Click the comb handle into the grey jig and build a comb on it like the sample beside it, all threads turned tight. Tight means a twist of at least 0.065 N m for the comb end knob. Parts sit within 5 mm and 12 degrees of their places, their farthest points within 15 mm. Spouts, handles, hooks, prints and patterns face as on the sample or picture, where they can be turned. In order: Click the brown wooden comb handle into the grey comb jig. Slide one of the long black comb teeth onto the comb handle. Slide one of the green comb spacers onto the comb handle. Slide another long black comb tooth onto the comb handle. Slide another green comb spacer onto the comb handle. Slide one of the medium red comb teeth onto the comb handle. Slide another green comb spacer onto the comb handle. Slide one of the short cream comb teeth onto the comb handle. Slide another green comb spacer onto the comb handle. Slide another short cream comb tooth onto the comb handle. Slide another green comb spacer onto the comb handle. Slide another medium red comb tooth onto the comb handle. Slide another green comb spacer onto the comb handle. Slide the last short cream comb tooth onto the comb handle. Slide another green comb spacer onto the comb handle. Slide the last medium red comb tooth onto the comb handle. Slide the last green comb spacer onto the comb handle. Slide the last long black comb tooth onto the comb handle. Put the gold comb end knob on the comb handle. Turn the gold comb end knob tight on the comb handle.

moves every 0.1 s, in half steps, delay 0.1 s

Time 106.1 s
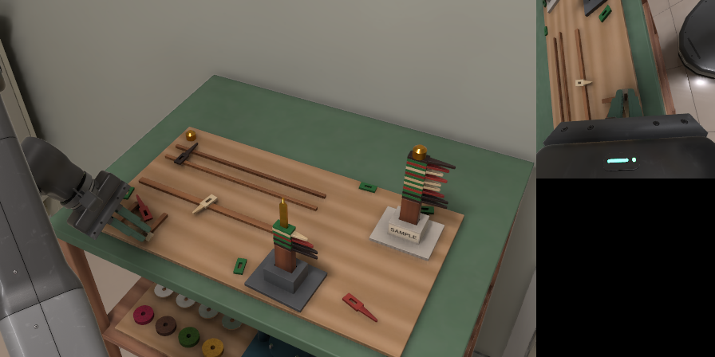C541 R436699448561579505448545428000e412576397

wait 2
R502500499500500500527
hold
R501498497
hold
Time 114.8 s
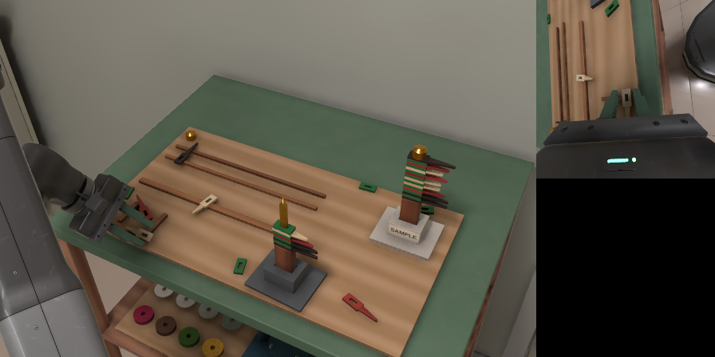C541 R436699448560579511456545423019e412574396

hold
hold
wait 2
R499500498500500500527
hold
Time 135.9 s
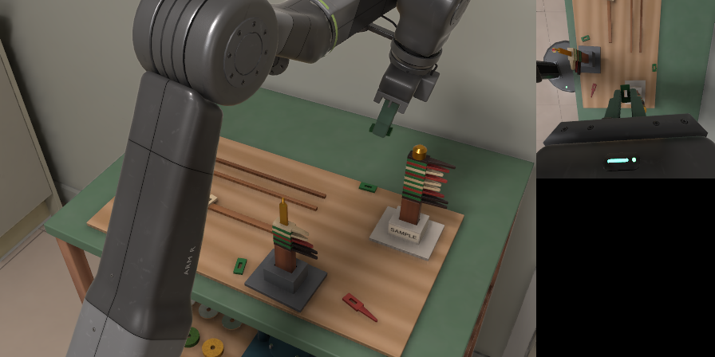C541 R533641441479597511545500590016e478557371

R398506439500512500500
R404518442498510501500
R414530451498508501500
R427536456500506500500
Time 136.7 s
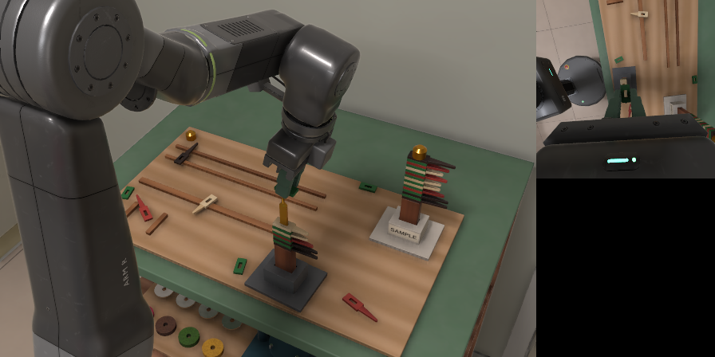C541 R500652421480597514554499584016e460548352

hold
R499498498
hold
R500500500
R500502500
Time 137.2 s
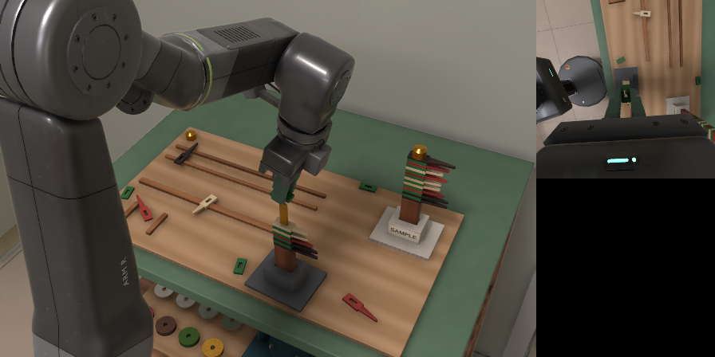C541 R500652421480597514554500584016e460548352

R500506500
R499508498
R499508498
R499508498
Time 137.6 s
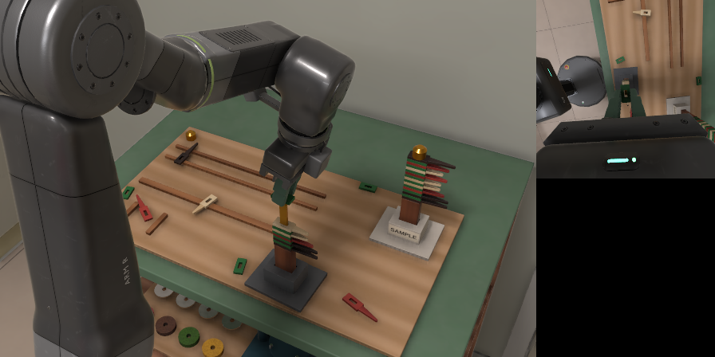C541 R500654421480597514554499584016e460548353

R499508498
R499508498
R500508500
R500508500
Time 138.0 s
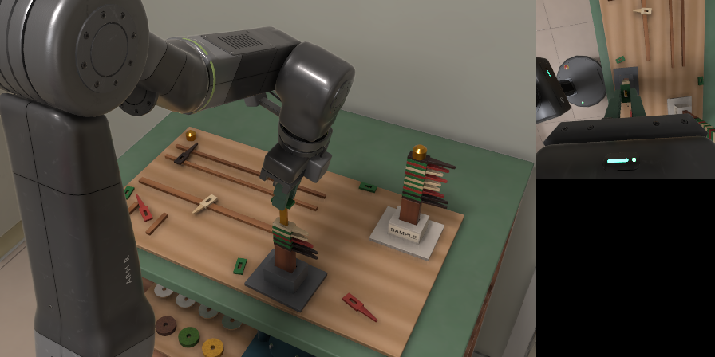C541 R500656421480597514554500584016e461548354

R499508498
R497508499
R497504499
hold
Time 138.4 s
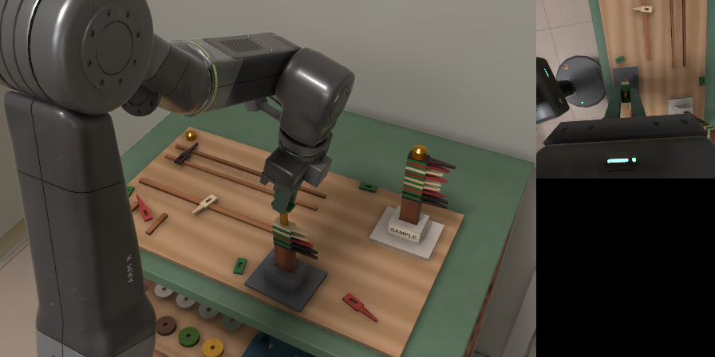C541 R500657421480597514554500584016e461549355

hold
R499522498
R499542498
R500544500
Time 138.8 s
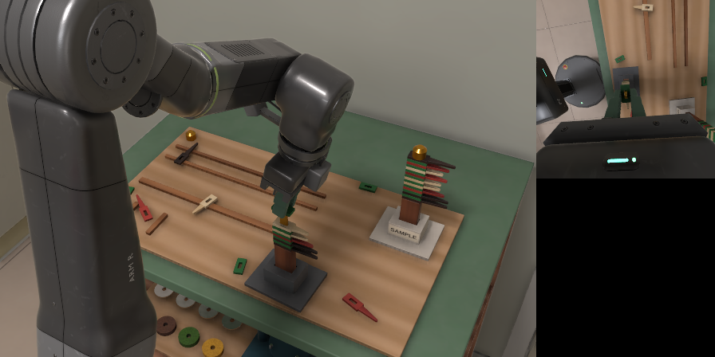C541 R500662421480597514554500584016e463549357

R499532498500500500510
R499516498500500500509
hold
hold
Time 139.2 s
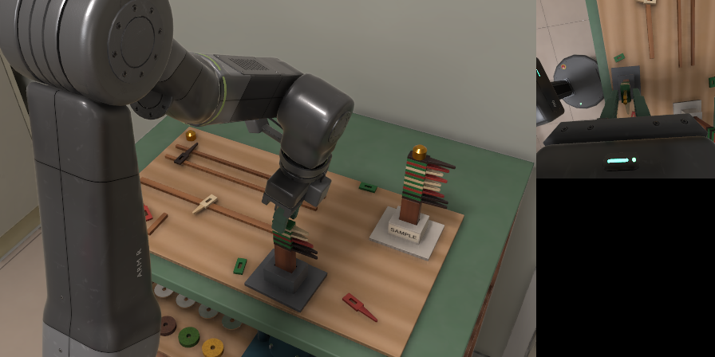C541 R500667421479597513554500584025e464550360

hold
hold
R497472499
R501444497
R516436491501504502500
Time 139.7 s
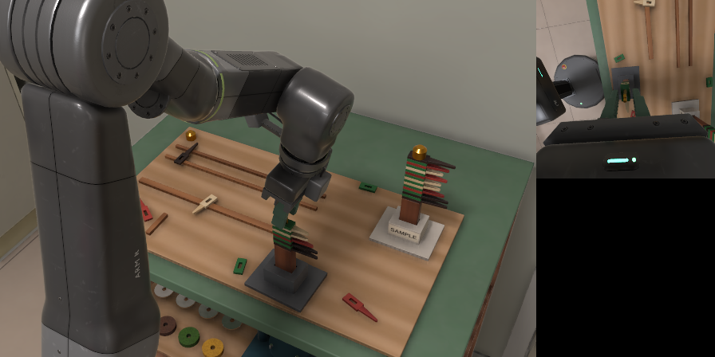C541 R500661421480597513554500584025e462549357

R536446482502506505500
R561486470506510508500
R578528463507516510500
R579556462508518512500
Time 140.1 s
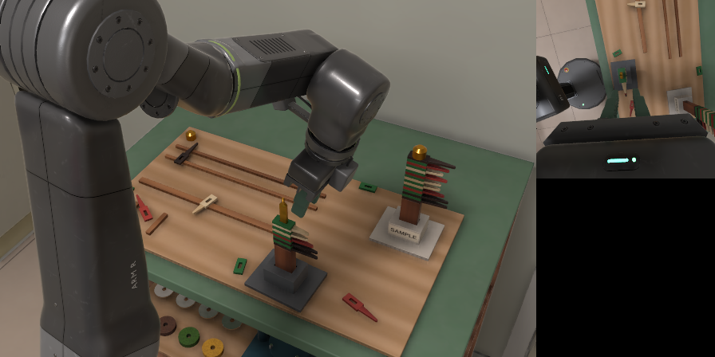C541 R513657415475595519561500579025e467550355

R572568465509516511500
R556584473511516510500
R538596483510516508500
R518600492509516509500
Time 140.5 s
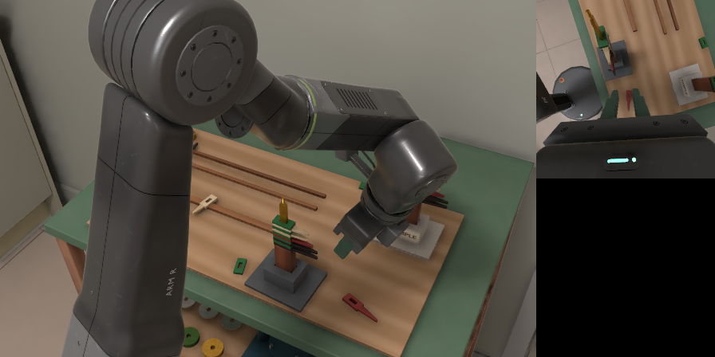C541 R526676410470591530570500571025e484556362

R504596498508514507500
R500578500
R499554498502502499500
R497528499
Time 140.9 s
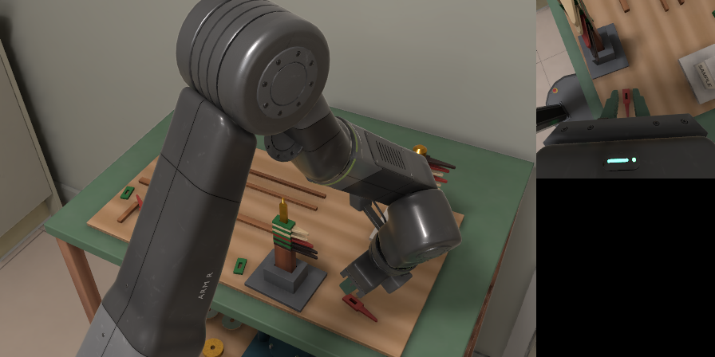C541 R527693409469588535575500567025e496564368

hold
R497498499500500500500
hold
R497500499
R496514500
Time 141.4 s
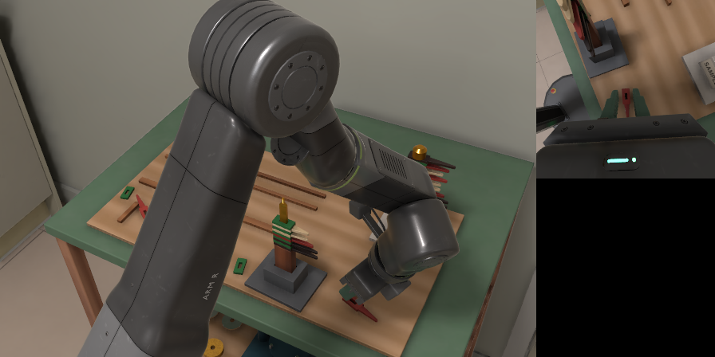C541 R527695409469588535575500566025e497565369

R496528500
R496530500
R497524499
R497514497
